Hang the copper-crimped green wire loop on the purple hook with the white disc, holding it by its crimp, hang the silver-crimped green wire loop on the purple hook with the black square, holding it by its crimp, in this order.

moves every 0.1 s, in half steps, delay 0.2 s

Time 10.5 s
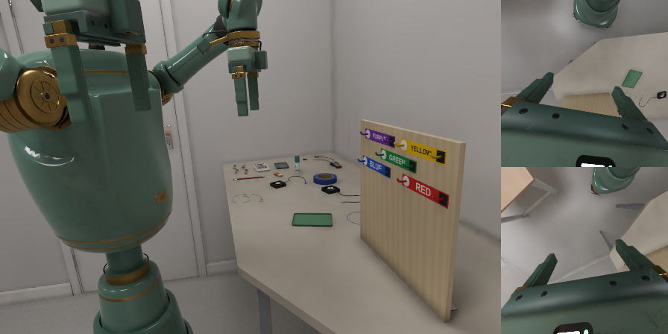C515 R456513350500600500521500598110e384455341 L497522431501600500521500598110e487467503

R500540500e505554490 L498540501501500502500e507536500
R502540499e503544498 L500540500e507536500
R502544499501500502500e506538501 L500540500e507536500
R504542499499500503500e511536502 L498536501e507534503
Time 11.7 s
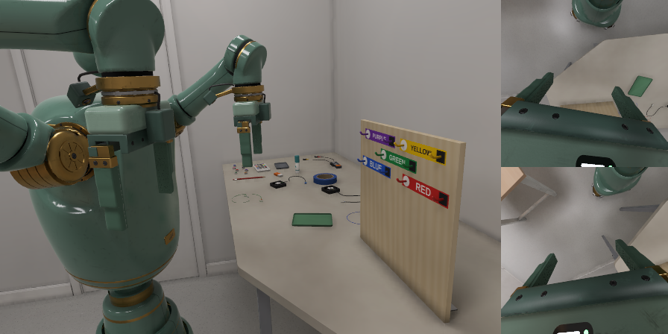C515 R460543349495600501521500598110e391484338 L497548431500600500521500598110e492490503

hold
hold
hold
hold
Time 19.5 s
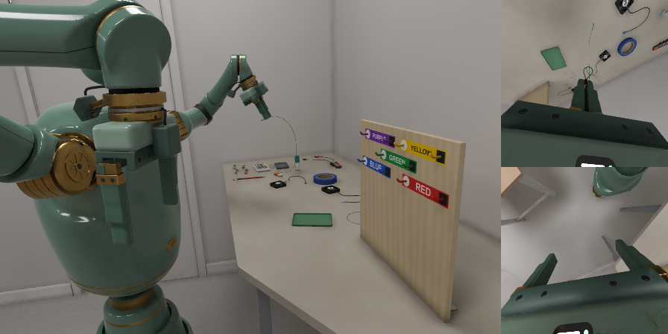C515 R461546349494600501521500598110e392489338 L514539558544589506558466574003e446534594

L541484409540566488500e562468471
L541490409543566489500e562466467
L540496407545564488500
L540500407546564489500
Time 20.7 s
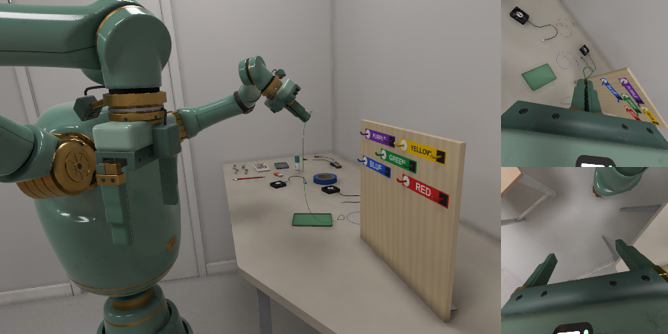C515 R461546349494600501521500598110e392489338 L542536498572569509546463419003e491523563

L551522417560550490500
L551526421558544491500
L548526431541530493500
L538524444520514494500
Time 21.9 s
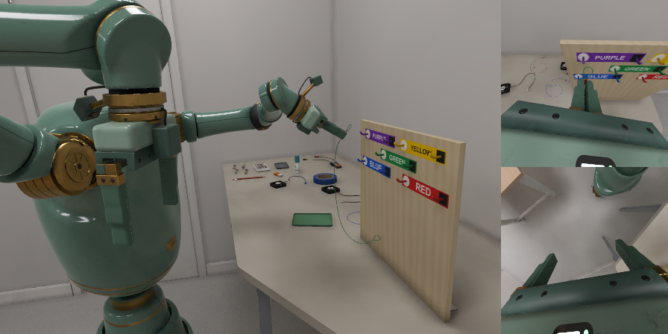C515 R461546349494600501521500598110e392489338 L559545470583556509499517402003e505535534

L534514516
L532516513
L526516507
L518514505
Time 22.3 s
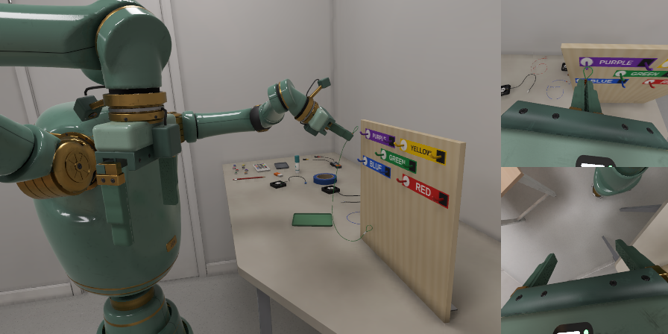C515 R461546349494600501521500598110e392489338 L565547473582556510500518402003e505537534

L511512502
L510510501
L508508502
L507506503
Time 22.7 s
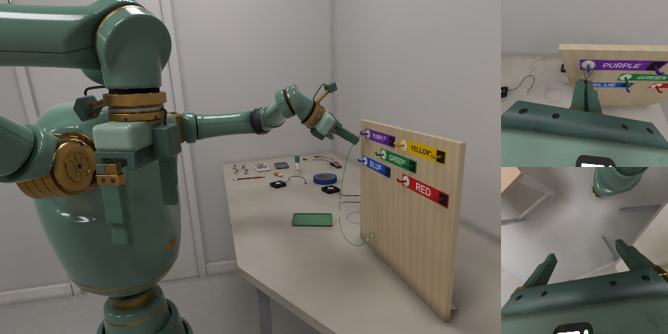C515 R461546349494600501521500598110e392489338 L569551474582556510500518402003e505539535

L504502502
hold
hold
hold
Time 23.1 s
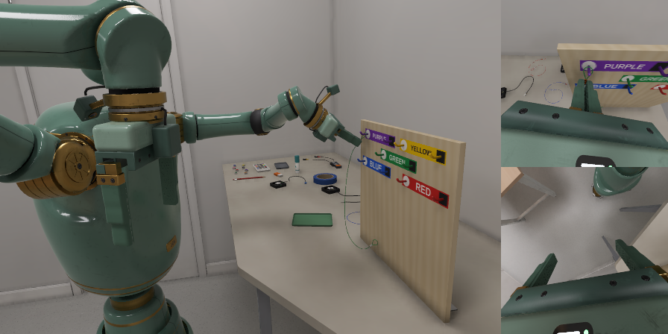C515 R461546349494600501521500598110e392489338 L571552474582556510500518402003e505540535

hold
hold
L497496499
hold
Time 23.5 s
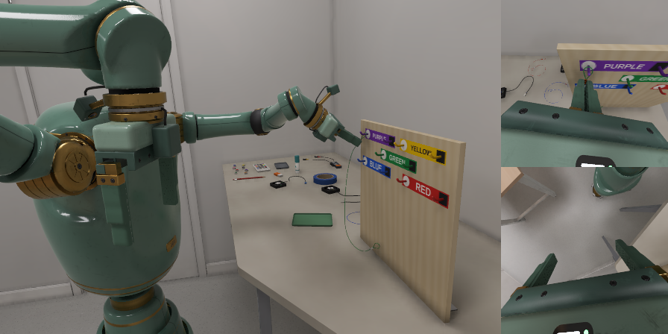C515 R461546349494600501521500598110e392489338 L571552474582556510500518402003e505540534

hold
hold
L500500500500500500515
hold
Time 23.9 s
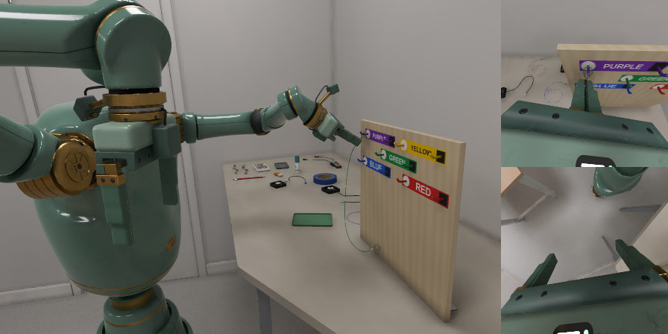C515 R461546349494600501521500598110e392489338 L570551474582556510500518402003e505540534

hold
hold
hold
hold
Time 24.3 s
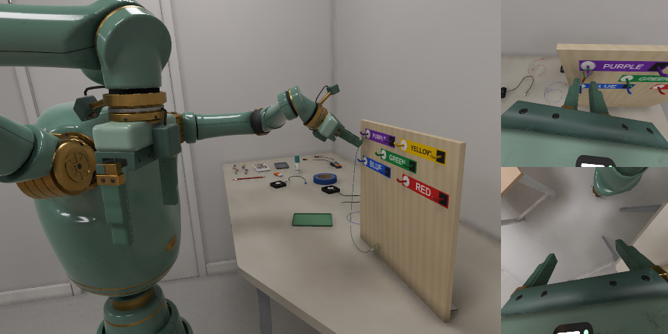C515 R461546349494600501521500598110e392489338 L571552474582556510500518402018e505540534

L476488499
L450478497
L425476491
L413490487
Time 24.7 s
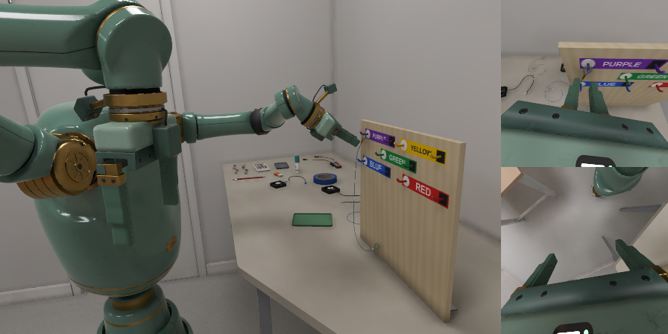C515 R461546349494600501521500598110e392489338 L567550473582556510500518402018e505539535

L425524480504498502500
L448558474506496506500
L472584471506496506500
L490596470505498504500
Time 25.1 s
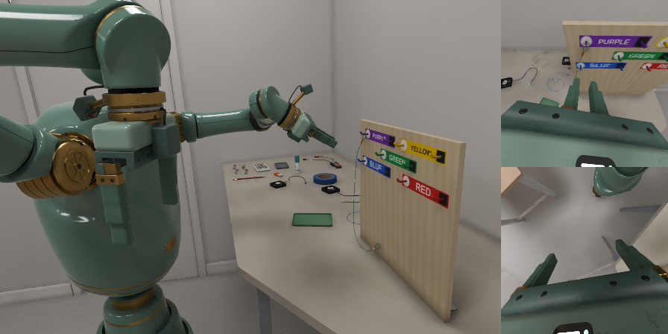C515 R461546349494600501521500598110e392489338 L551552470582556511500519402018e505536535

L502598470505498504500
L508596471505498504500
L512596471505498504500
L514596470505498504500
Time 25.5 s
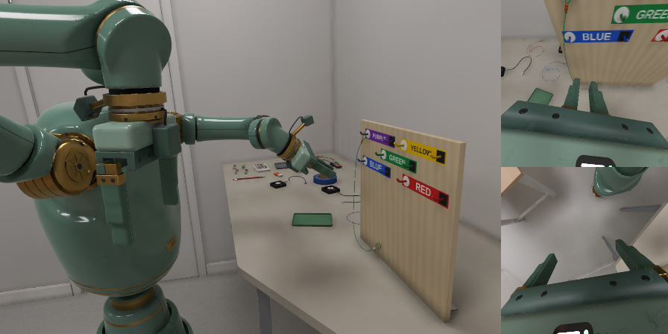C515 R461546349494600501521500598110e392489338 L550572463580558515502523403018e506545528

L515598471505498504500
L516596473503500505500
L517590475503500505500
L515578479504500502500
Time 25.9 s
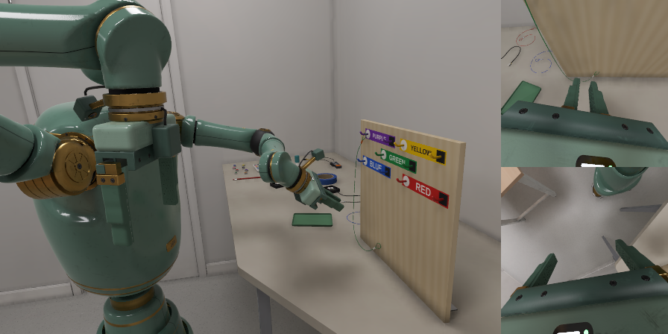C515 R461546349494600501521500598110e392489338 L553593457577560520503527404018e505555519

L507546486
L501516494
L500500500
hold
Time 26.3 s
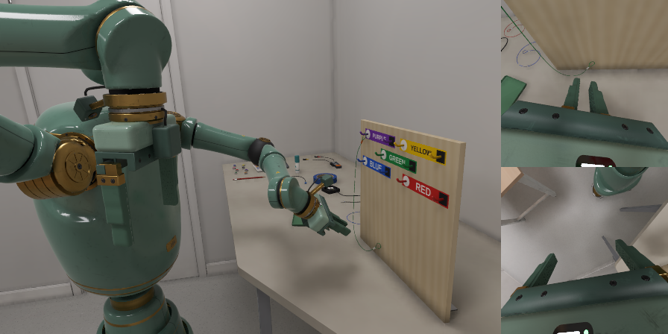C515 R461546349494600501521500598110e392489338 L556607453576561522503530405018e503562512

hold
hold
L500498500
hold
L500498500
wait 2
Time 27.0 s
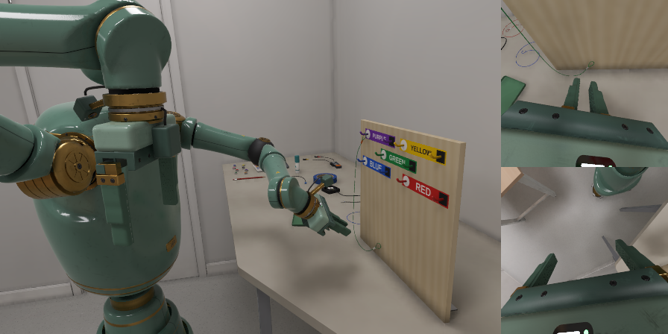C515 R461546349494600501521500598110e392489338 L556607453576561521503529404018e503562512

L530530502513494506500
L560560504525490510500
L566566507528488510500
L559560510527490509500
L549548513520494506500
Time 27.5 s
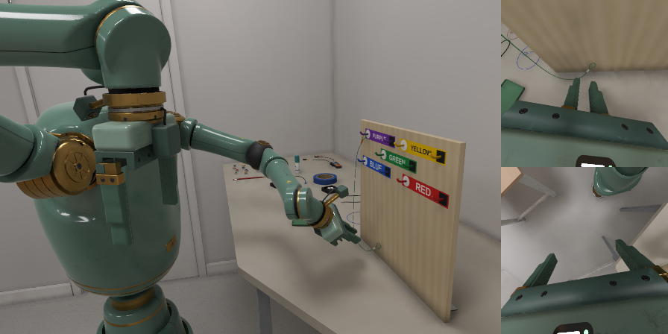C515 R461546349494600501521500598110e392489338 L565615454572561532506541409018e502563504

L540538517512498504500
L531528515
L519518511
L509508506
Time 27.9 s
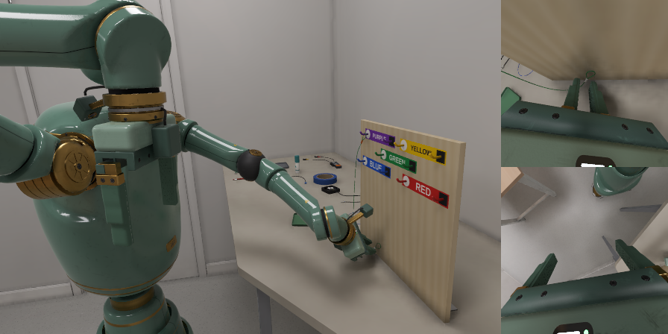C515 R461546349494600501521500598110e392489338 L575625457567559544508553416018e495565486

L504502502
hold
hold
L500500500500500500482
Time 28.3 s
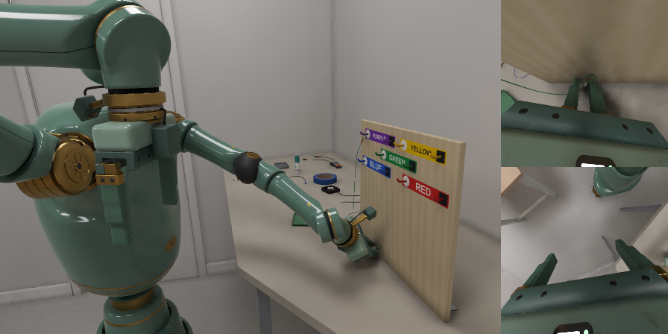C515 R461546349494600501521500598110e392489338 L577626458568559543508553415018e492566482

hold
hold
hold
hold
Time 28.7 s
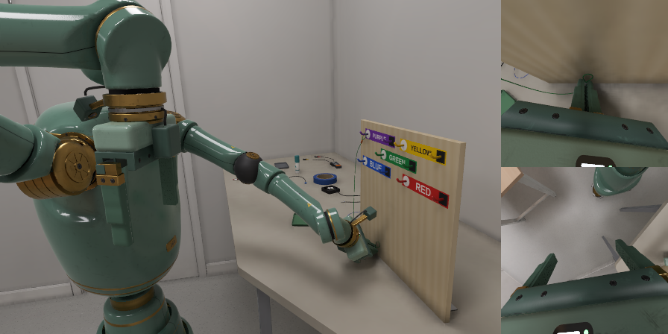C515 R461546349494600501521500598110e392489338 L577626458568559544508553416003e492566482

hold
L480480494
L458456487496498498500
L449430483486496497500e541474571
L451414479477494494500e535466561
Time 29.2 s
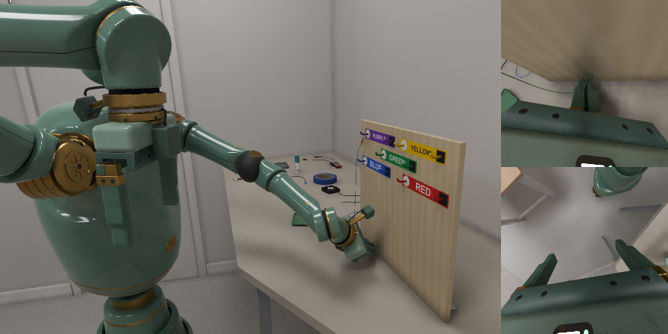C515 R461546349494600502521500598110e392489338 L574624457568559543508553415003e494566485

L461400477474492493500
L473396477474492493500
L483394478474492493500
L490392478471492492500
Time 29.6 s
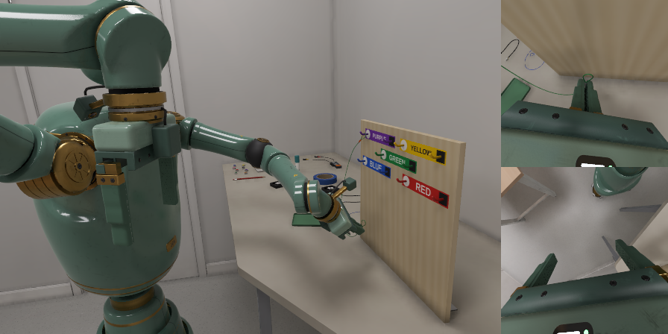C515 R461546349494600501521500598110e392489338 L565605452570563535513537408003e502560499

L496390476471492492500
L500390478472492494500
L505390478472492494500
L507390478472492494500
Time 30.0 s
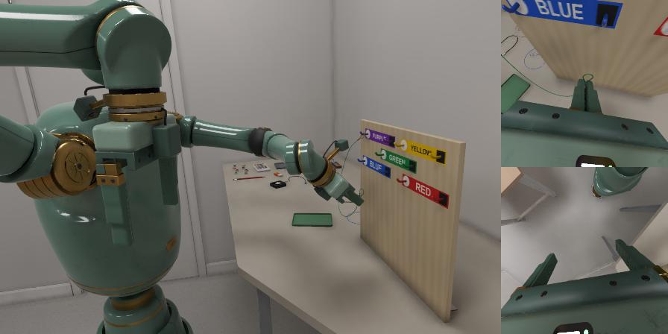C515 R461546349494600501521500598110e392489338 L563582447571565526520516403003e504552503

L513392480471492495500
L517394482471492495500
L520406482475494495500
L520424487479496497500
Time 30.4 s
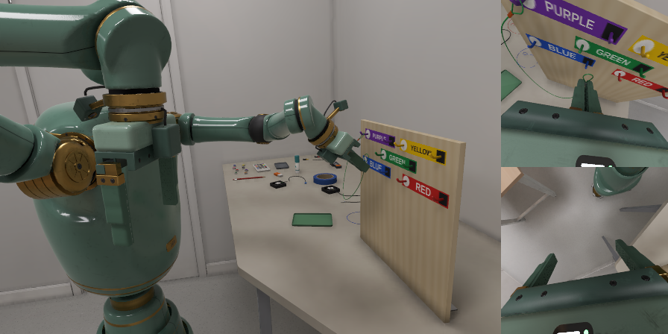C515 R461546349494600501521500598110e392489338 L565559443572567516526494404003e505541501

L513456494486498497500
L503484498
L500498500
hold
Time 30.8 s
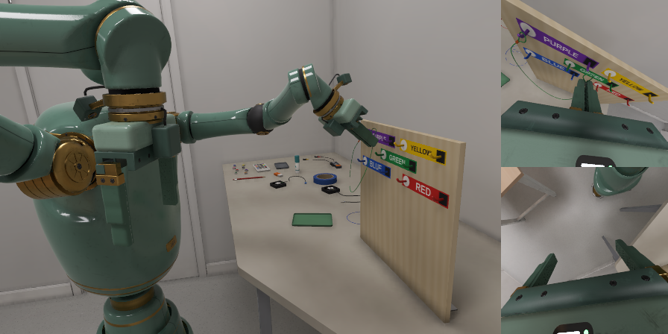C515 R461546349494600501521500598110e392489338 L569546440573567509528481406003e505533499

hold
L508506502
L517514504
L522518505
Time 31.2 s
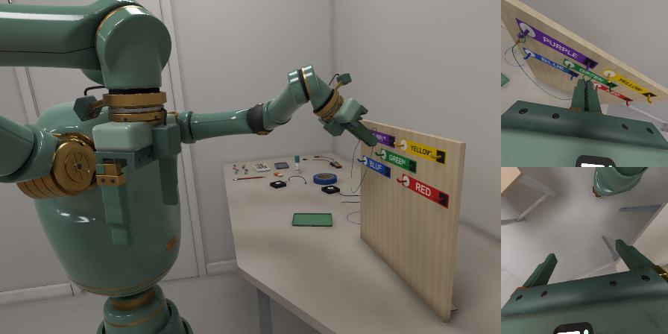C515 R461546349494600501521500598110e392489338 L569546440574567509528481406003e505533499

L521516503
L518514502
L516514502
L511512502
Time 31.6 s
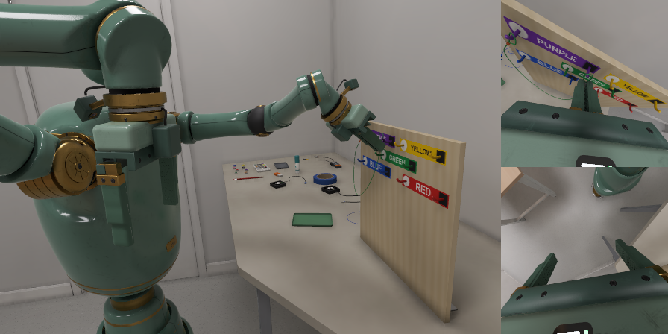C515 R461546349494600501521500598110e392489338 L574550441573567509529482406003e505535499

L509508503
L508506502
L507506500
hold
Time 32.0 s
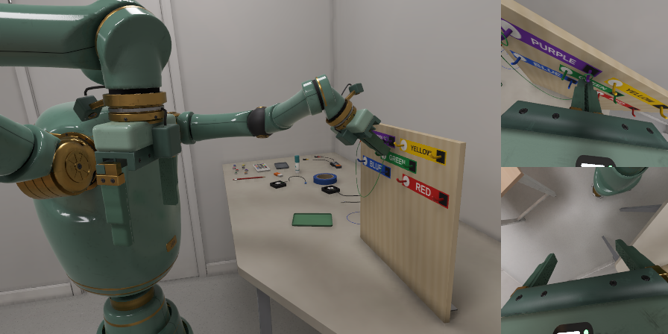C515 R461546349494600501521500598110e392489338 L576552442574567509528481406003e505536498

hold
hold
hold
hold
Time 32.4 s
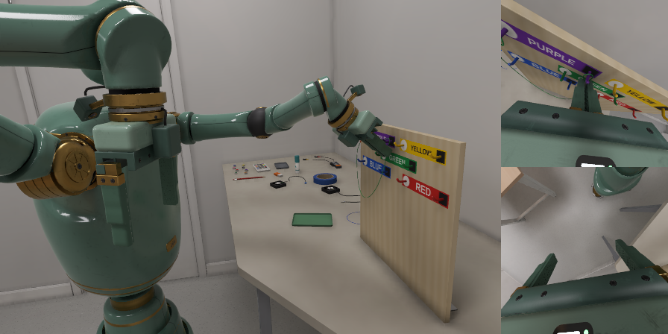C515 R461546349494600501521500598110e392489338 L577553441574567509528482406003e505536498

L498498501500498500515
hold
L500498500
hold
L491494501
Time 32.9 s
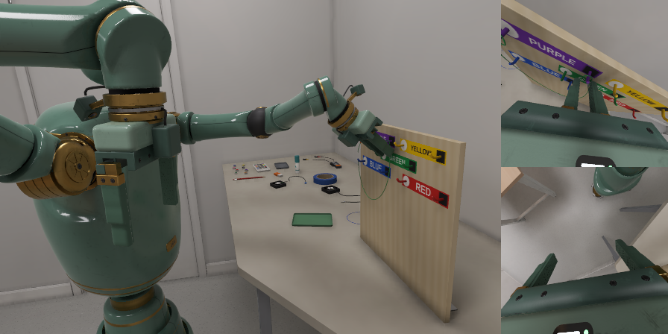C515 R461546349494600501521500598110e392489338 L577553441574567510529481406018e505536498

L475482497e502490511
L456474495
L439470494
L426476493
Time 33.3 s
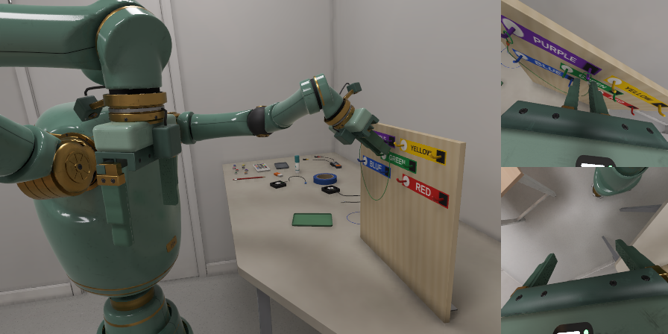C515 R461546349494600501521500598110e392489338 L574550441574567509529481406018e505535499

L420484490
L435492492503500501500
L467496497
hold
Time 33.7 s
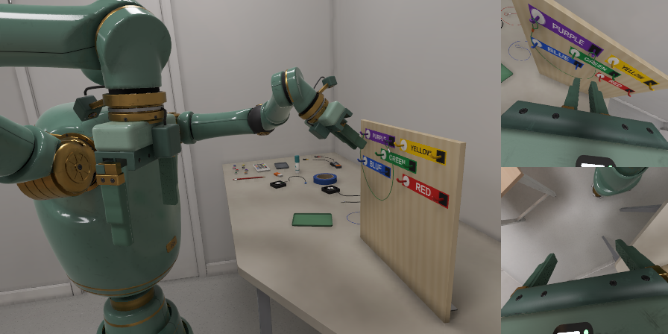C515 R461546349494600501521500598110e392489338 L558546439574567509528481406018e505534501

hold
hold
hold
hold
L497500499
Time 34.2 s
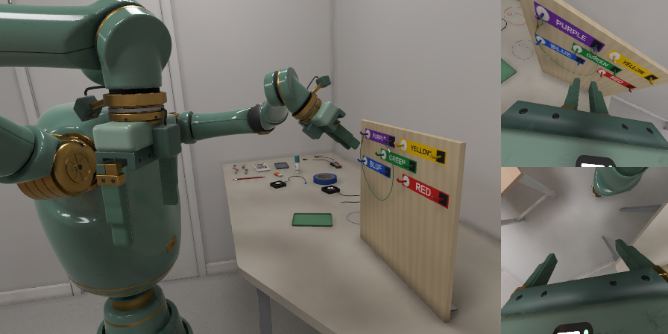C515 R461546349494600501521500598110e392489338 L556546439574567510529482406018e505533501

hold
hold
hold
hold
hold
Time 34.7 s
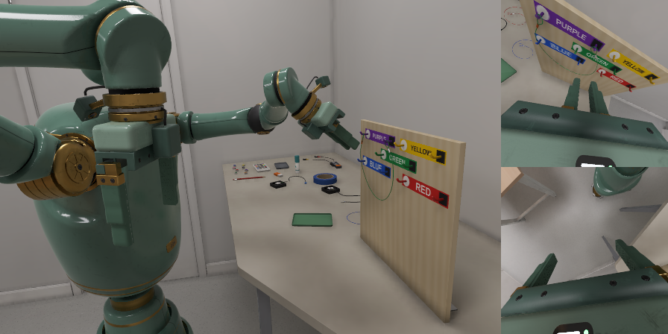C515 R461546349494600501521500598110e392489338 L556546439574567510529482406018e505533501

hold
hold
hold
hold
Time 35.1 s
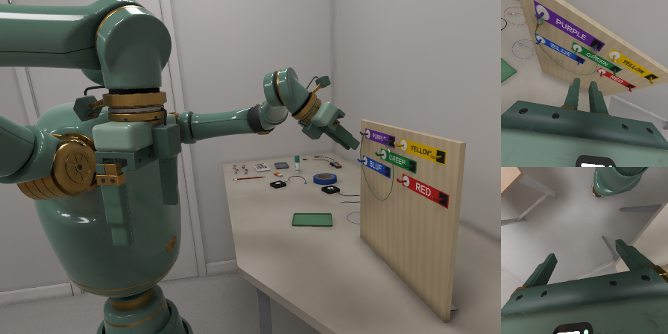C515 R461546349494600501521500598110e392489338 L556546439574567510529482406018e505533501

hold
hold
hold
hold
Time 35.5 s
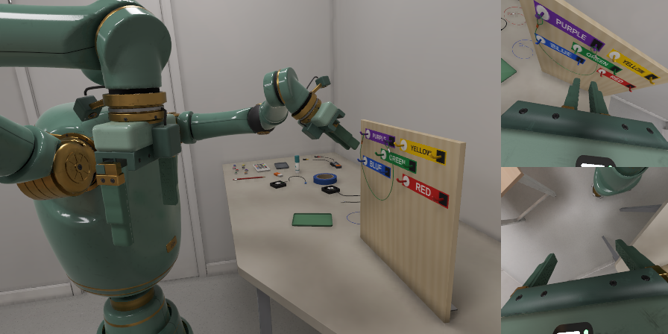C515 R461546349494600501521500598110e392489338 L556546439574567510529482406018e505533501

done
